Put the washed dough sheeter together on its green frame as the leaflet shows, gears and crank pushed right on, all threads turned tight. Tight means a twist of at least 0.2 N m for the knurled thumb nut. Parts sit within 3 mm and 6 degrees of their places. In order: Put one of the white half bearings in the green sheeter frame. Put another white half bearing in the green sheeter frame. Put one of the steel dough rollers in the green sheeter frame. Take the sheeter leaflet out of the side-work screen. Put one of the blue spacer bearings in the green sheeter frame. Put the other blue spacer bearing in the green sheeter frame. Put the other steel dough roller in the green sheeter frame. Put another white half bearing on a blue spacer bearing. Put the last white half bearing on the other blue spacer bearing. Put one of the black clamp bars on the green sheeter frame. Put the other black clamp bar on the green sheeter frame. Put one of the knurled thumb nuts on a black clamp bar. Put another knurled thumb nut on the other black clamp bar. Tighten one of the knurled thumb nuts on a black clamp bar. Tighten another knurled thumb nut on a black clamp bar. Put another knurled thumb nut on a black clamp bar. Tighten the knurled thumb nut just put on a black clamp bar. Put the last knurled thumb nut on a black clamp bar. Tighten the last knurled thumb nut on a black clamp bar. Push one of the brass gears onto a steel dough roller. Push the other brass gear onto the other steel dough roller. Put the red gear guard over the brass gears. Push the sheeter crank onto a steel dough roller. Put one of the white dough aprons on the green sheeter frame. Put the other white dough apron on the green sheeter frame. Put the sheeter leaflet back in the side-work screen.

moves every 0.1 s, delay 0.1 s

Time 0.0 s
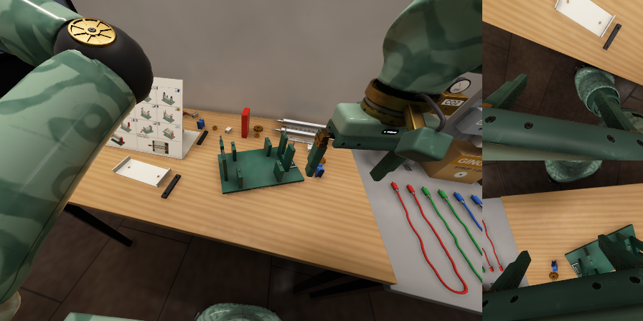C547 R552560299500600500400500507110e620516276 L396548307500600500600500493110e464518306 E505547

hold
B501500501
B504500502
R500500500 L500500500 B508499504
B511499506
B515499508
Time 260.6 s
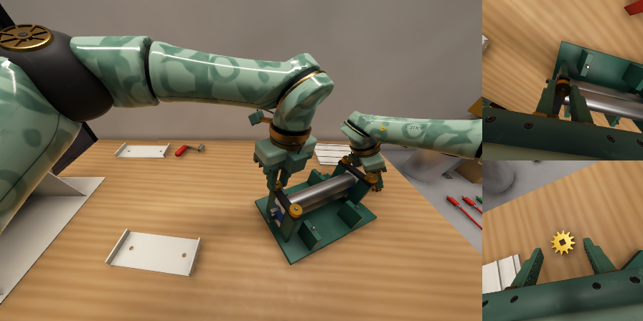C542 R614601342556582490482500402066e616534287 L526577313500600500590500543023e455514300 E501542

hold
L500499500500524500500
L500499500500549500500
L500499500500560499500
L500499500500557499500
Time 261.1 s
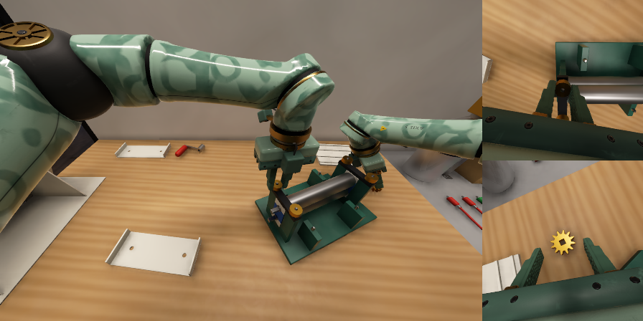C542 R614601342556582490482500402066e616534287 L526577313500600499600500507023e455514300 E501542

L500499500501536499500
L500499499501515500490
hold
hold
hold
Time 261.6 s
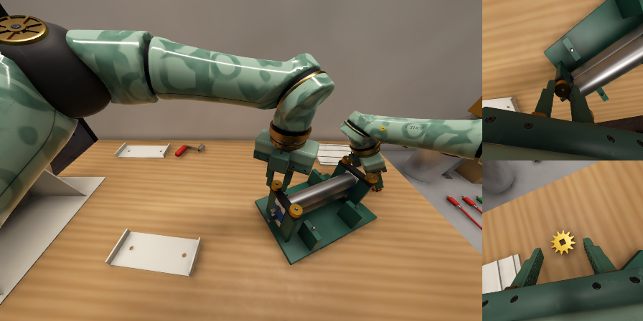C542 R614601342556582490482500402066e616534287 L526577313500600500589500455025e455513299 E501542

hold
L500499499500500500512
hold
L499500500
L499500500
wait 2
L499493500500499500500
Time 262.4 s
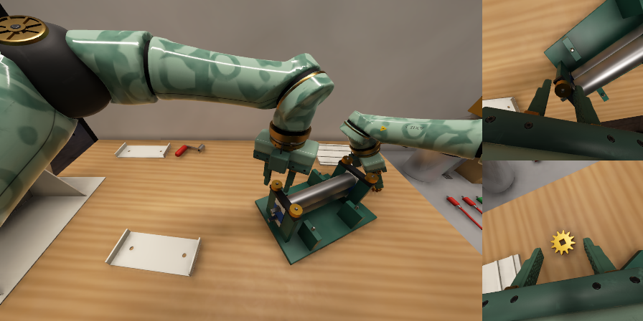C542 R614601342556582490482500402066e616534287 L526577313500600500589500455037e455513300 E501542

L498483501500496500500
L494480504501487500505
L488488509502473499500
L481496515502461498500
L477499519502453498500e476506504
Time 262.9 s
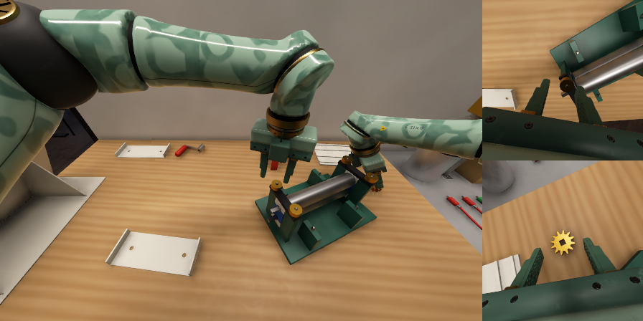C542 R614601342556582490482500402066e616534287 L523570315501600502597500474042e452509299 E501542

L475499520502449497500e475505503
L475499519502448497500e477504502
L475500519502448496500
L476500520502447495500
L475500520501447495500
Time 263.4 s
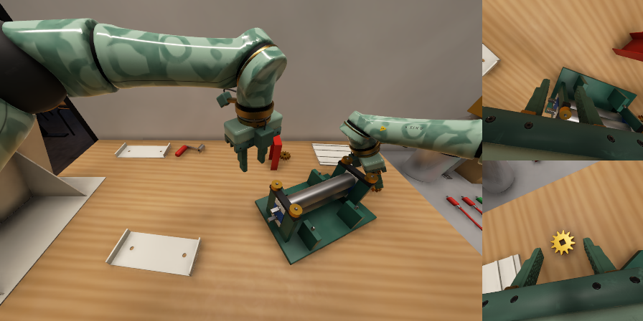C542 R614601342556582490482500402066e616534287 L510571326503600507579493561042e440512300 E501542

L475499520501448495500
L475499520501448494500
L476500519501448493500
L476500520501448492500
L475499520501448492500
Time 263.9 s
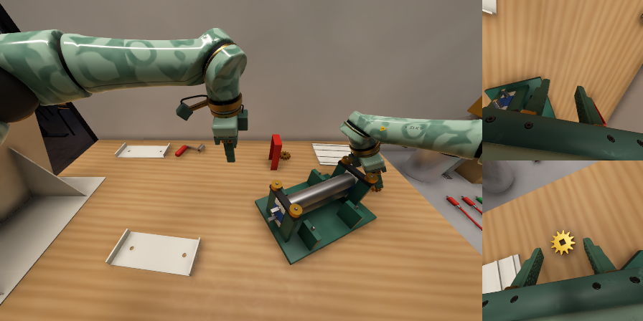C542 R614601342556582490482500402066e616534287 L498570335505599512503488599042e428515299 E501542

L475499519500448491500
L476499519500448490500
L476499520500449490500
L475500520499449489500
L475500520499449488500
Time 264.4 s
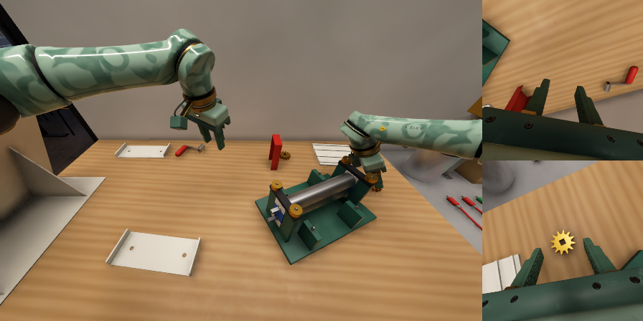C542 R614601342556582490482500402066e616534287 L484570347508598519414497551042e419520298 E501542

L476500519499449488500
L476499520499449487500
L476499520498449487500
L475499520498449486500
L475500519498450485500
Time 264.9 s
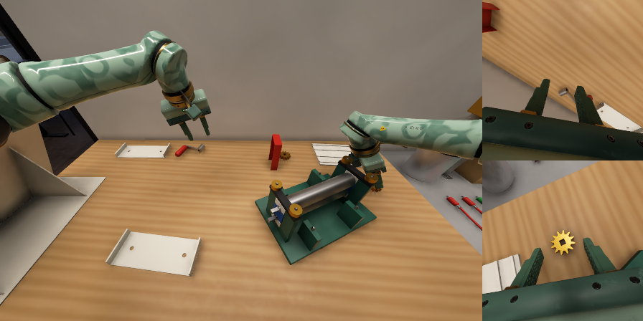C542 R614601342556582490482500402066e616534287 L470570358510596525410520461042e411526296 E501542

L475499519498450485500
L476499520497450484500
L476499520497450483500
L475500520497451483500
L475501519497451483500
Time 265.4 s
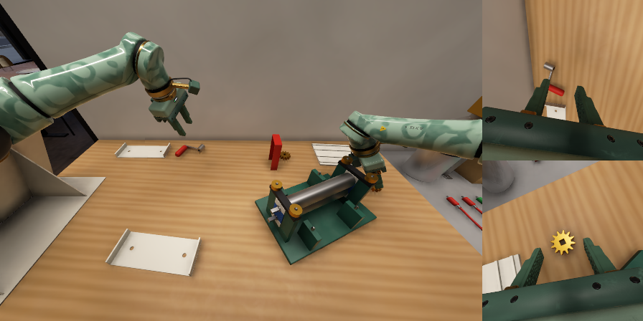C542 R614601342556582490482500402066e616534287 L457570368512594531485533407042e407532295 E501542

L476503519496451482500
L476512519496451481500
L476525520496452480500
L478536518497457482500
L482543514497464485500
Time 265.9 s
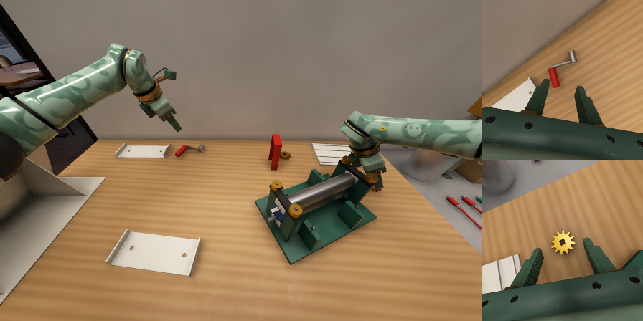C542 R614601342556582490482500402066e616534287 L444576379515592536573515433042e406541295 E501542

L488543509498476490500
L494540504499488495500
L499533502
L502527503
L503517504501500500500
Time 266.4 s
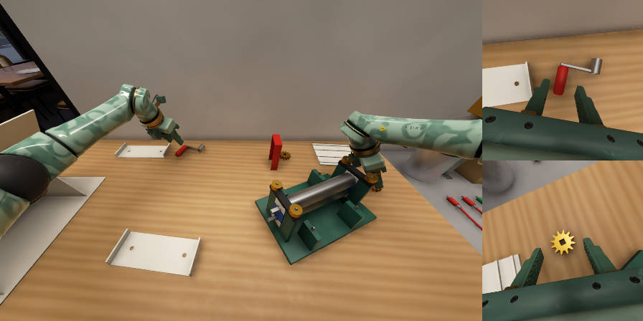C542 R614601342556582490482500402066e616534287 L438597384515591539594499465042e407554294 E501542

L502507502
L500501500
hold
hold
R504506499500501500500
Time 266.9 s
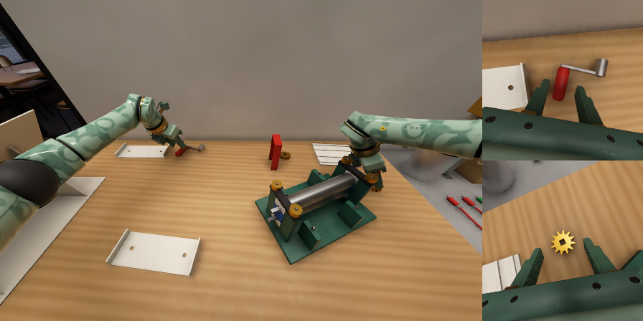C542 R614601342556582490482500402066e616534287 L439602385515591540594500465042e408556295 E501542

R508512499
R511516498
R511516497500500500500
R510514497
R507510498
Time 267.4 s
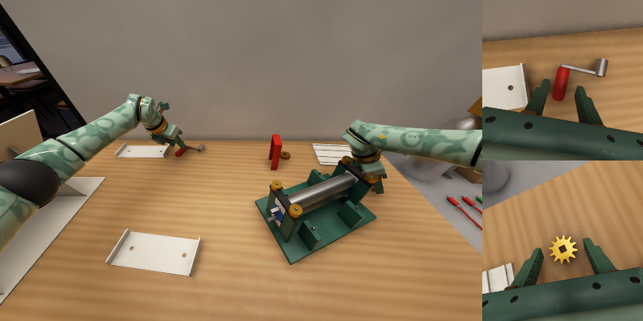C542 R619608342556582489481500402066e617538286 L439602385515591540594500465042e408556295 E501542

R504505499
hold
hold
R500499499500500500473
hold
